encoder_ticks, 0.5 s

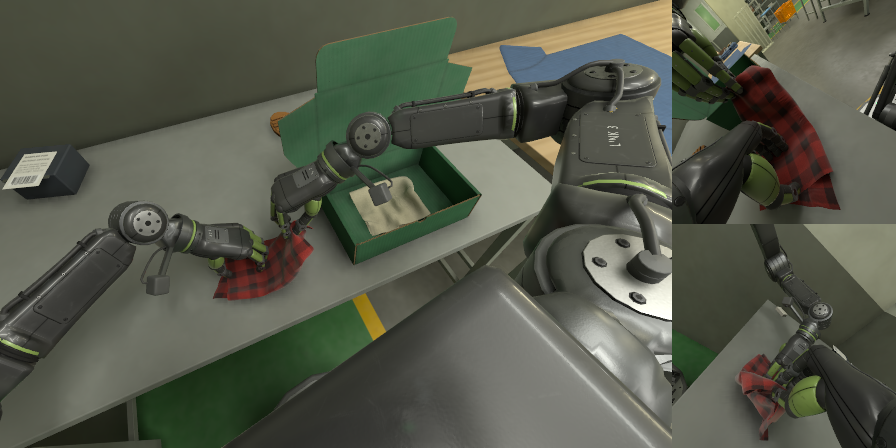R joints 80 66 -98 119 113 -33 -44, 384 -135 122, 4 24 -97, 22 94 25, 0, tips 20 40 123, 22 55 127, 3 46 125, -12 47 121, -27 49 109. L joints 56 21 -73 85 88 -66 -54, 419 -25 17, 0 -1 -100, 28 96 -1, 48, tips 15 -15 124, 21 -79 125, 4 -79 125, -13 -79 122, -27 -81 109. Torso joints 426. Base. Head -33 55. Camera 83 -40 583, 48 -31 -82, -54 -84 0
2961,2803,931,3400,3329,1672,1542,0,20,40,123,22,55,127,3,46,125,-12,47,121,-27,49,109,2685,2288,1223,3013,3047,1295,1435,48,15,-15,124,21,-79,125,4,-79,125,-13,-79,122,-27,-81,109,426,0,0,2048,1676,2679

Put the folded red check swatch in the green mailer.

2960,2802,931,3398,3331,1672,1541,0,21,76,103,18,27,114,5,36,119,-12,48,121,-27,50,109,2682,2285,1221,3006,3044,1297,1431,38,15,-20,125,21,-73,125,4,-73,125,-13,-74,122,-27,-75,109,426,0,0,2048,1676,2678
